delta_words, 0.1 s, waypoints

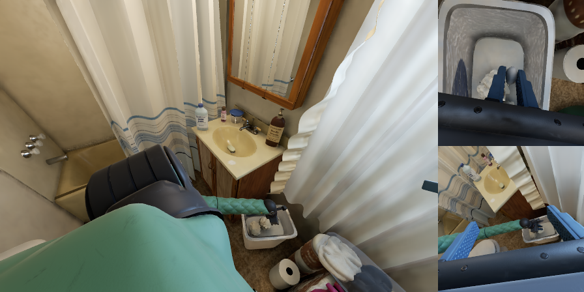R 498 284 175, -26 53 81, 94 33 8, 110. L 391 1060 413, 43 90 -4, -8 0 -100, 18. Camera 1495, 0 66 75, 100 0 0

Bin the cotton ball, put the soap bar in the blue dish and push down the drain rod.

R down 1 away 1 L left 1 up 1 near 1 open 27
